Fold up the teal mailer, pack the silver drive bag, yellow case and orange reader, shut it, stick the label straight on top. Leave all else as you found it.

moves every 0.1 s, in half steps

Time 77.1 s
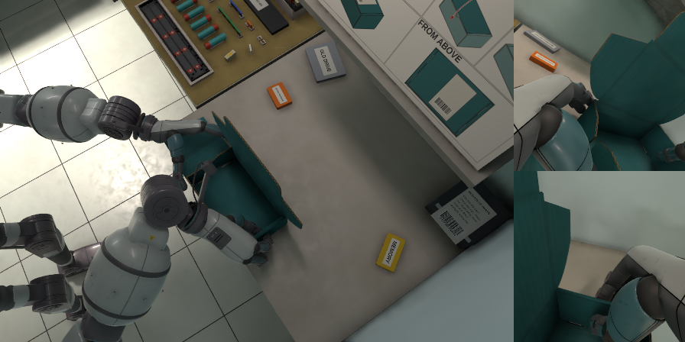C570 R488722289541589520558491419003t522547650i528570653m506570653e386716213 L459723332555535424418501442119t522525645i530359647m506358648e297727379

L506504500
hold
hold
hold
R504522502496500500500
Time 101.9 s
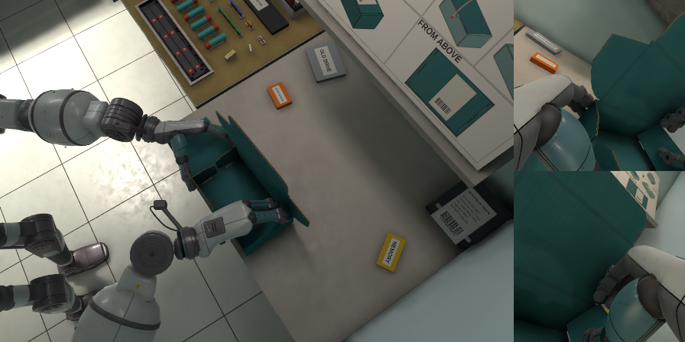C570 R492713298563575519572434522043t524526653i530590655m506589654e389698176 L461723332557535426420501440119t522516651i530366650m507366654e298729375

R516502478500488500500t497499500
R516500480500488500500 L500504502
R514500484500490500500t495500500
Rt494501499 Lt498467504i499517504m499517502
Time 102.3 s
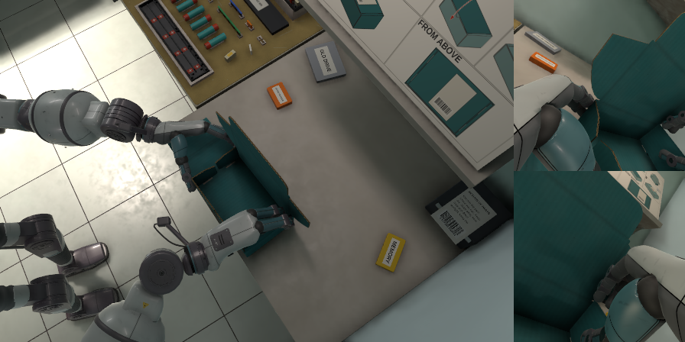C570 R495714294561575525570434528045t525524654i530590655m506589654e389693170 L461723331556535425420501440119t522516651i530366650m507366654e298729376

R504500496500498500500t493502499 Lt498475504i499512503m499515502
R504500496t492502499 Lt497483503i500507502m499512502
Rt492502499 Lt497489502i500503501m499509501
R506498494t491502499 Lt498492502i500502501m499508501
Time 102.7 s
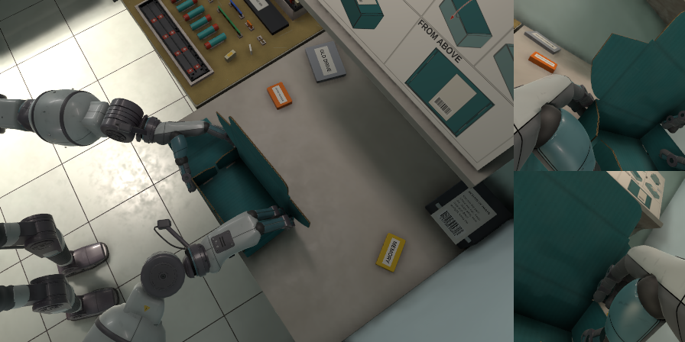C570 R495714294561575526570434529044t524525653i530590655m506589654e389693170 L461723331556535425420501440119t523516651i530364650m507365654e298729376

R510498492498498500500t491502499 Lt498494501i499501501m499507501
R512496488498494500500t491502499 Lt498495501m499506501
R512496486t491503499 Lt498486503i499507502m499511501
R506496490500496500500t497502500 Lt500472505i500518505m500510501
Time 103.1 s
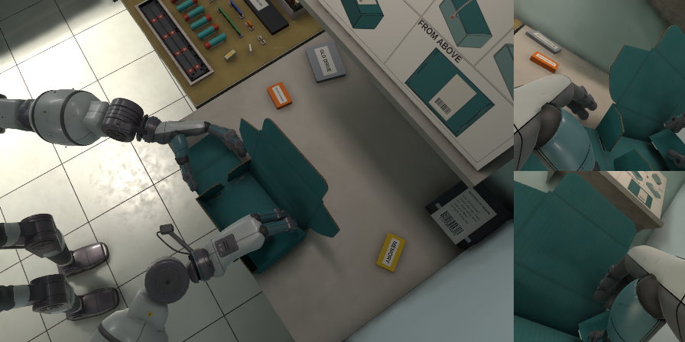C570 R497714292560576527569434531042t516527652i530590655m506589654e390690168 L461723332556536425420501440119t521510652i530366651m506372654e298729376

Rt503500501 Lt501464504i500523505m500511501
Rt506499501 Lt501514497i500492498m500496500
Lt500523497i500487498
Rt503499500 Lt500525497i500489499
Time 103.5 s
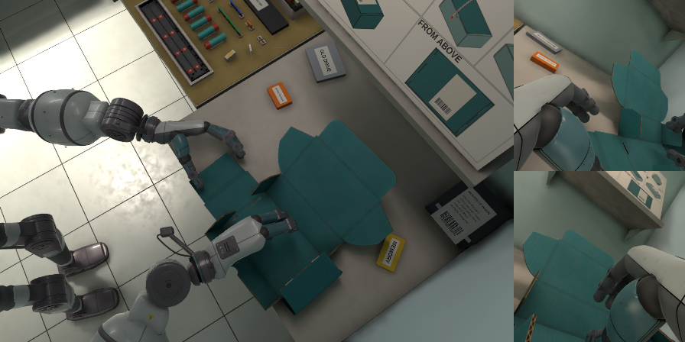C570 R497713292559576528569434531042t520527653i530590655m506589654e390690167 L461723332556535425420501440113t521505654i530370653m506374655e298729376

Lt500506499i500503502m500498500
Lt500501500i500505502
Li500502501
hold
hold
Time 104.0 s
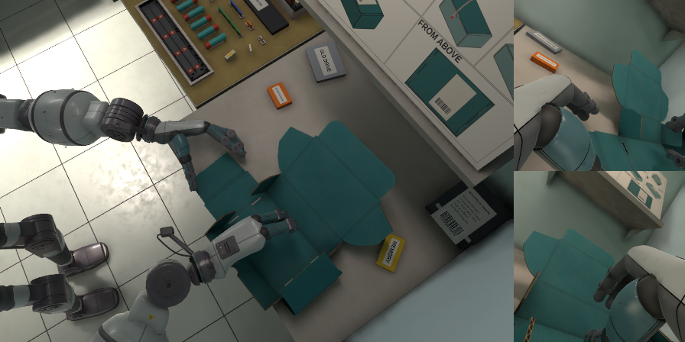C570 R497713292560576528569434531043t521526653i530590655m506589654e390690167 L461723332556535425420501440119t521513652i529373655m506372655e298729376

hold
Lt500499500
hold
L498498500
L496498500
hold
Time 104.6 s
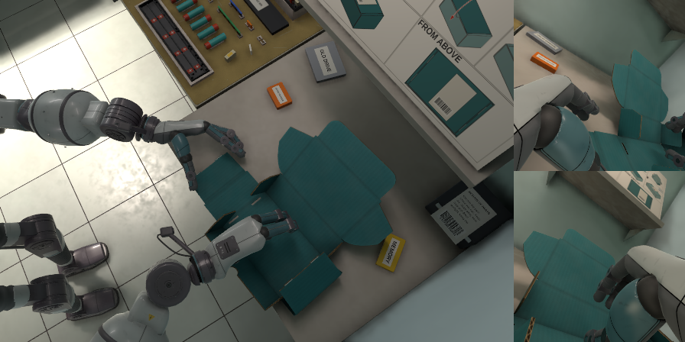C570 R497713292559576528569434531043t521526653i530590655m506589654e390690167 L461723332556535426420501440119t521512652i529373655m506372655e298729376

hold
hold
R500500502e488516506
Re472540518
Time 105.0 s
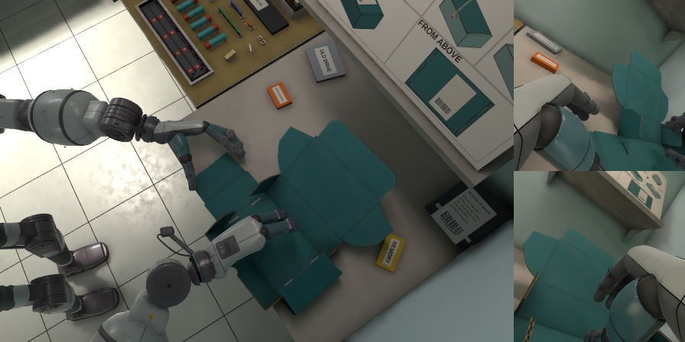C570 R497713292559576528569435532043t521526653i530590655m506589654e389691168 L461723332556535426420501440119t521512652i529373655m506372655e298729376

Re462554526 L500500500
Re458558530
R500498500e456558536
Re456558540
